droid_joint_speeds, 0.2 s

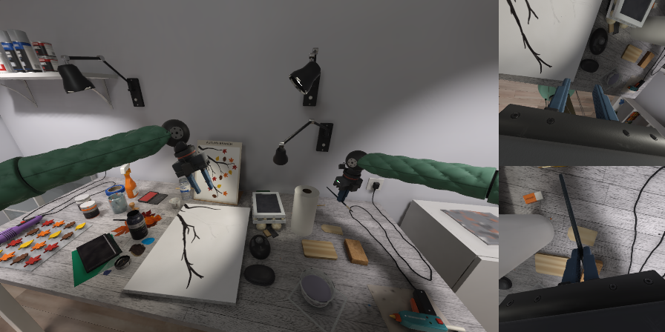R joints 104 73 -111 97 94 -75 19, 763 -577 946, 11 6 -99, 8 -100 -5, 7. L joints 92 40 -80 107 109 -84 59, 712 44 1107, -13 -34 -93, -15 -92 36, 40. Torso joints 641. Base. Head -10 24. Camera 154 -20 1434, 90 -16 -41, -18 -98 0

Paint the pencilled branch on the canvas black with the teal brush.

[0.22, 0.07, 0.05, 0.39, 0.05, -0.05, -0.11, 1.00, -0.16, -0.02, 0.08, 0.00, 0.15, 0.29, -0.23, 0.64, 0.009, 0.000, 0.000, 0.00, 0.00, 0.00]
